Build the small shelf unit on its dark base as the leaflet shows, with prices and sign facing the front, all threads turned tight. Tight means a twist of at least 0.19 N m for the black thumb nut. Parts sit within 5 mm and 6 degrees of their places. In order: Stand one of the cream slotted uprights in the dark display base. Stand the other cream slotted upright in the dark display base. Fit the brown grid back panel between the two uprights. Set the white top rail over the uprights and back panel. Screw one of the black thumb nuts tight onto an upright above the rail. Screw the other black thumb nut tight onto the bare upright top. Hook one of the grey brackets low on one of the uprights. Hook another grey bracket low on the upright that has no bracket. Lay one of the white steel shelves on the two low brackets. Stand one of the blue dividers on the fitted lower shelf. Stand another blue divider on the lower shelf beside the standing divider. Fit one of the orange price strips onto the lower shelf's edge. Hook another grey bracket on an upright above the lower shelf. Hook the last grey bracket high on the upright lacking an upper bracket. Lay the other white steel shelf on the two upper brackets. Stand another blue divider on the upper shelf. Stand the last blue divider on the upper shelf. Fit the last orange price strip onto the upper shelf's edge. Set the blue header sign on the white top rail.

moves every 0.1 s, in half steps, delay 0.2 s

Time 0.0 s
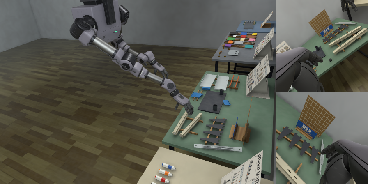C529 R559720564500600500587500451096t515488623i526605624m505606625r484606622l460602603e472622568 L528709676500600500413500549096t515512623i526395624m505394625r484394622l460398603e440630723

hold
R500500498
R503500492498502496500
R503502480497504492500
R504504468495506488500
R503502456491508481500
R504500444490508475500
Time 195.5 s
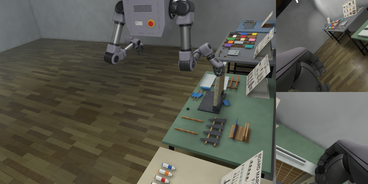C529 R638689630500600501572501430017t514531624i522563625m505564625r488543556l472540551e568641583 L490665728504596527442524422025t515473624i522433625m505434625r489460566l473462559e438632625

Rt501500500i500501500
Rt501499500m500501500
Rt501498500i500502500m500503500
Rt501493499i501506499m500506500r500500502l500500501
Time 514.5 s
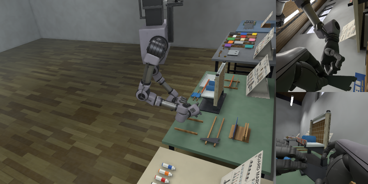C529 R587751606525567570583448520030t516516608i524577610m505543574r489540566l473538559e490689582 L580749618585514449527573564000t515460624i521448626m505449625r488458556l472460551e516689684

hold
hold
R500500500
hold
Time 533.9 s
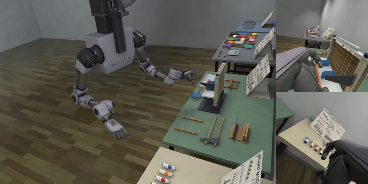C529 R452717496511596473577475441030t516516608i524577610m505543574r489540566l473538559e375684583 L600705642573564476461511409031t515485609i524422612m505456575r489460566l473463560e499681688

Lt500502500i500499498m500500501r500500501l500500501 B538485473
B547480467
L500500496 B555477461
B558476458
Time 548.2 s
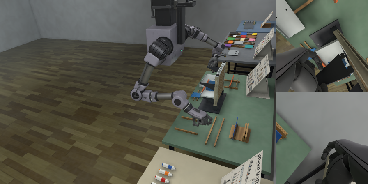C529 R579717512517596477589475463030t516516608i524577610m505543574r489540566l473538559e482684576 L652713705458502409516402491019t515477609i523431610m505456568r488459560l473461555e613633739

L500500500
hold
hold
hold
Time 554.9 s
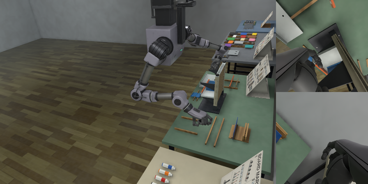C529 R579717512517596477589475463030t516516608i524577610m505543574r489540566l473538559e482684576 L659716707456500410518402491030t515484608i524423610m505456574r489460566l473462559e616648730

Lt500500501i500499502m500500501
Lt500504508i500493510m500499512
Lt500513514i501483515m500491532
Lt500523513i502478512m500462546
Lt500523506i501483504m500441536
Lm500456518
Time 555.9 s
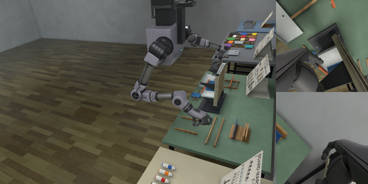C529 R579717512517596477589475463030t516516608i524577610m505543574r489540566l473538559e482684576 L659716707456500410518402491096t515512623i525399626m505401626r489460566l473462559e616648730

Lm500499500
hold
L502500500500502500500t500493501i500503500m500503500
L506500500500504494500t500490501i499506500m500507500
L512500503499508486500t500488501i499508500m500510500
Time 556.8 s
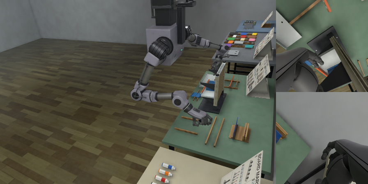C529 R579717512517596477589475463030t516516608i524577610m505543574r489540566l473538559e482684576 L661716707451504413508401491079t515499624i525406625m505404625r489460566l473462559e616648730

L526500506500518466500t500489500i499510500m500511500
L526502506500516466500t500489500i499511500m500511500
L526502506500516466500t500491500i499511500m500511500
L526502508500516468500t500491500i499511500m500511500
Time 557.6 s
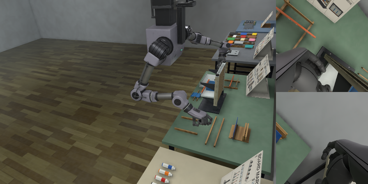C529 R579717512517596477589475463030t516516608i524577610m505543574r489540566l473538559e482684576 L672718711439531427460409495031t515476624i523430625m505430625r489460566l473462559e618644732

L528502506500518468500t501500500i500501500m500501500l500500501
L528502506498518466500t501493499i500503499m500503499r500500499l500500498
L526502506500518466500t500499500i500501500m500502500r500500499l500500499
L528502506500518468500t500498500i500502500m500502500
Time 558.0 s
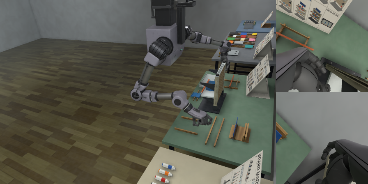C529 R579717512517596477589475463030t516516608i524577610m505543574r489540566l473538559e482684576 L678718712439546435439421502027t515474624i522433625m505432625r489460566l473462560e618643732

L530502504500518468500t499503501i500498501m500499501r500500501l500500501
L528502504500518468500i500499500m500499500
L524502504502516468500t500501500i500500501m500500501
L522502504502514472500i500501500m500501500
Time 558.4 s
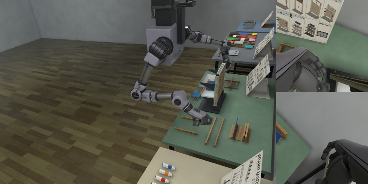C529 R579717512517596477589475463030t516516608i524577610m505543574r489540566l473538559e482684576 L684719714443560443422438512023t515472624i522434625m505434625r489460566l473462559e618642732

L518502503501512480500
L514502501501508486500
hold
hold
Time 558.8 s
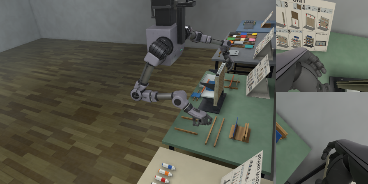C529 R579717512517596477589475463030t516516608i524577610m505543574r489540566l473538559e482684576 L689720715450571450414454521024t515473624i522434626m505434625r489460566l473462560e618642732

hold
hold
B494500505
B482501517
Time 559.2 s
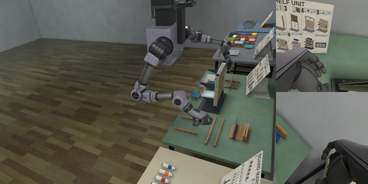C529 R579717512517596477589475463030t516516608i524577610m505543574r489540566l473538559e482684576 L689720715452573451413457522024t515473624i522434625m505434625r489460566l473462560e618642732

L496500504500500500500 B467503532
B453504545
B445505552
B443505554
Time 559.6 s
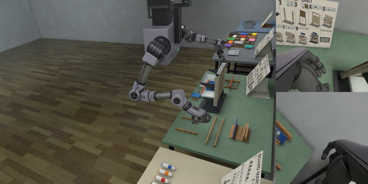C529 R579717519519596478591475468030t516516608i524577610m505543574r489540566l473538559e479685577 L676720729455573448411457516024t515473624i522434625m505434625r489460566l473462560e607642740

B445504552
B453504545
B466503533
B482502518
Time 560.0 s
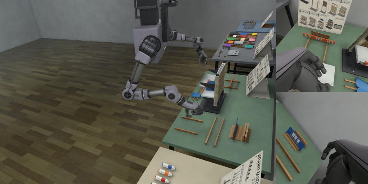C529 R573717540522596481595475483030t516516608i524577610m505543574r489540566l473538559e467685581 L637720762464573442410457502024t515473624i522434625m505434625r489460566l473462560e568641762

hold
hold
hold
hold
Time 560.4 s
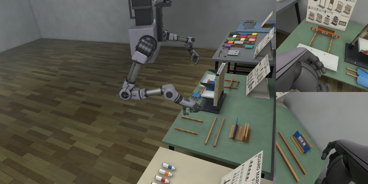C529 R572717545523596482596475487030t516516608i524577610m505543574r489540566l473538559e461684582 L624720770467573440410457498024t515473624i522434625m505434625r489460566l473462560e551641769

hold
hold
hold
R500504500 L500504500
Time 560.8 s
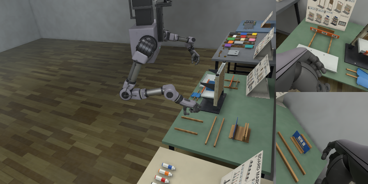C529 R572717545523596482596475487030t516516608i524577610m505543574r489540566l473538559e462684582 L625720770466573440410457498024t515473624i522434625m505434625r489460566l473462560e552641768

R500514500e500514500 L500514500e500514500
R500528500e500530500 L500528500e500526502
R500540500e500542500 L500540500e500540500
R500548500e500542502 L500548500e502550496
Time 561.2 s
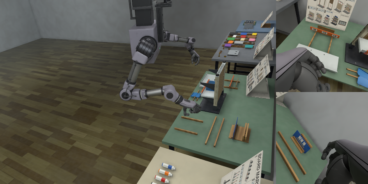C529 R572719545523596482596475487030t516516608i524577610m505543574r489540566l473538559e462685582 L625722770467573440410457498024t515473624i522434625m505434625r489460566l473462560e552643768

R500552500e500542502 L500554500e502554494
R500548500e500542502 L500548500e500548496
R500544500e500542500 L500542500e500542500
R500540500e500542500 L500538500e500540500
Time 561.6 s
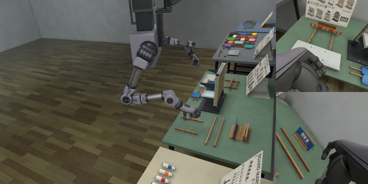C529 R572730545523596482596475487030t516516608i524577610m505543574r489540566l473538559e462694582 L625733770467573440410457498024t515473624i522434625m505434625r489460566l473462560e552653768

R500540500e500542500 L500540500e500540500
R500540500e500542500 L500542500e500542500
R500542500e500542500 L500542500e500542500
R500542500e500542500 L500542500e500542500
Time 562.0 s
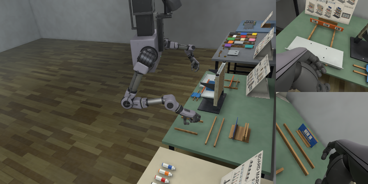C529 R572739545523596482596475487030t516516608i524577610m505543574r489540566l473538559e462703582 L625741770466573440410457498024t515473624i522434625m505434625r489460566l473462560e552662767

R500542500e500542500 L500542500e500542500
R500540500e500542500 L500542500e500542500
R500534500e500540498 L500534500e500534504
R500528500e500542496 L500526500e497526508
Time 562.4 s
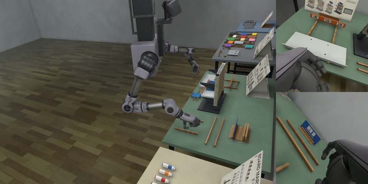C529 R572748545523596482596475487030t516516608i524577610m505543574r489540566l473538559e462712582 L625751770466573440410457498024t515473624i522434625m505434625r489460566l473462560e552671767

Re500526496 L500512500
hold
hold
hold
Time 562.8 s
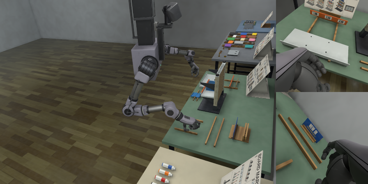C529 R572752545523596482596475487030t516516608i524577610m505543574r489540566l473538559e462720582 L625755770466573440410457498024t515473624i522434625m505434625r489460566l473462560e552676769

L500502500
hold
L504502502502502496500
L508502503503506490500
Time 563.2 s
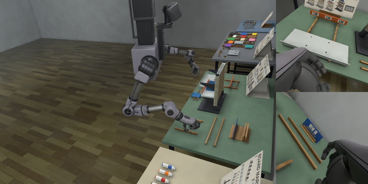C529 R572752545523596482596475487030t516516608i524577610m505543574r489540566l473538559e462720582 L625755770466573440410457498024t515473624i522434625m505434625r489460566l473462560e552676769

L512502505505510484500
L518502505508512478500
L522502508510514473500
L522502508512516471500
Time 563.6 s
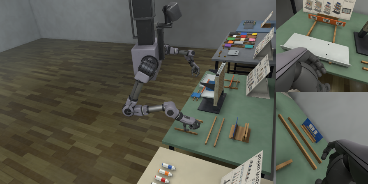C529 R572752545523596482596475487030t516516608i524577610m505543574r489540566l473538559e462720582 L627755771470577444406465502024t515473624i522434625m505434625r489460566l473462560e552676768

L524502508512518471500
L524502506512518471500
L524502504512516471500
L522504504514516471500
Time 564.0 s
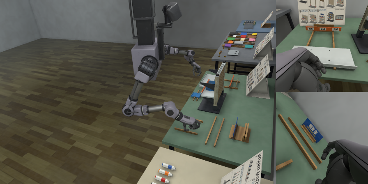C529 R572752545523596482596475487030t516516608i524577610m505543574r489540566l473538559e462720582 L632756773481586454402485512024t515473624i522434625m505434625r489460566l473462560e552676768

L524504502514516469500
L524506500514516469500
L522506500514516471500
L522508498514516471500
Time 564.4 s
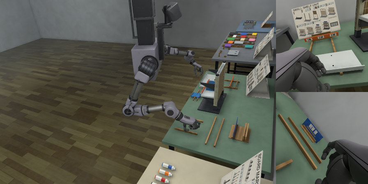C529 R572752545523596482596475487030t516516608i524577610m505543574r489540566l473538559e462720582 L638757774496593464403505523024t515473624i522434625m505434625r489460566l473462560e552677768

L522508498514516471500
L520510495516514471500
L518510495516512471500
L516510495514512475500
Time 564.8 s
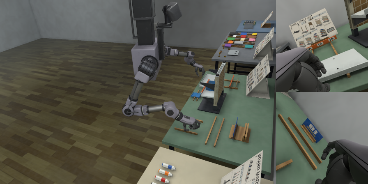C529 R572752545523596482596475487030t516516608i524577610m505543574r489540566l473538559e462720582 L643759774512596474409522536024t515473624i522434625m505434625r489460566l473462560e552680767

L514508495511510481500
L512506495509508485500
L506504498507504490500
L502500500
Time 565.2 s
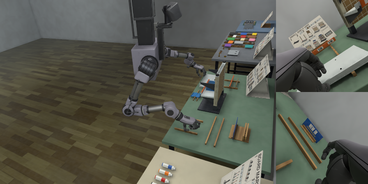C529 R572752545523596482596475487030t516516608i524577610m505543574r489540566l473538559e462720582 L647760773527594481417533545024t515473624i522434625m505434625r489460566l473462560e552683765

hold
L500500500
hold
L500504498
L502508496498500500500
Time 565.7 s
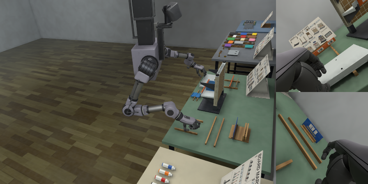C529 R572752545523596482596475487030t516516608i524577610m505543574r489540566l473538559e462720582 L648761773529594483418534547024t515473624i522434625m505434625r489460566l473462560e552683765

L504514496
L504518496500500498500
L504520496
L504520496
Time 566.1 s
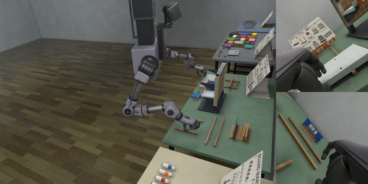C529 R572752545523596482596475487030t516516608i524577610m505543574r489540566l473538559e462720582 L648762772529594482418534546024t515473624i522434625m505434625r489460566l473462560e553685763

L506518496
L506514498
L504512498
L502510498
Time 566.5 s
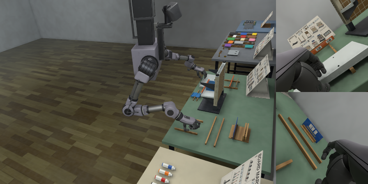C529 R572752545523596482596475487030t516516608i524577610m505543574r489540566l473538559e462720582 L649766771530594482419535547024t515473624i522434625m505434625r489460566l473462560e556689760

hold
hold
Li500501500m500501500
Lt500496500i500505500m500505500
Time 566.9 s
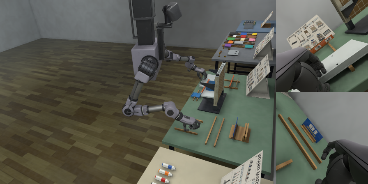C529 R572752545523596482596475487030t516516608i524577610m505543574r489540566l473538559e462720582 L650768771530594482419535547024t515473624i522434625m505434625r489460566l473462560e558691758

Lm500505500
Lt500496500i499506500m500505500
Lt500496500i499506500m500505500
Li499506500m500505500
Lt500496500i499506500m500505500
